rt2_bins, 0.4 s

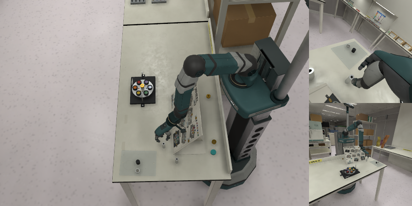R 536 76 993, 2 16 -99, 99 -10 0, 19, tips 15 23 124, 16 71 126, 6 43 74. Base. Camera 718 758 2565, -12 -51 -85, -95 31 -6

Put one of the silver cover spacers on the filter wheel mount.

0 128 132 110 128 128 130 204 128 128 128 128 128 128 128 128 128 128 128 128
